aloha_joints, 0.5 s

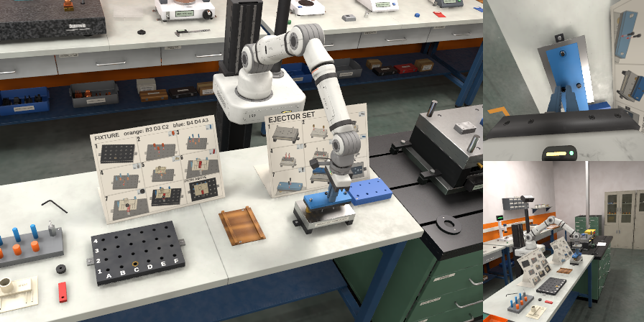R joints -4 50 77 0 53 102, 708 49 121, 0 0 -100, -99 15 0, 8. Torso joints 562. Base. Camera 1645 -670 1150, -72 29 -63, 32 95 8
[-0.074, 0.880, 1.340, 0.006, 0.923, 1.788, 0.08, 0.562, 0.000, 0.000, 0.000]

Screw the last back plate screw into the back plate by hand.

[-0.075, 0.880, 1.338, -0.002, 0.924, 2.001, 0.21, 0.562, 0.000, 0.000, 0.001]
